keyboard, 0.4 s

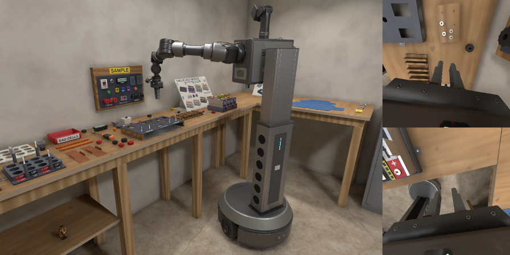R 515 288 2124, 0 100 0, 64 0 77, 27. L -254 306 1714, 1 100 1, -61 0 80, 17. Base. Camera 1321, 0 30 95, 100 0 0

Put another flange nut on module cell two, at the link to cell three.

L> a45 f32 s34 q15
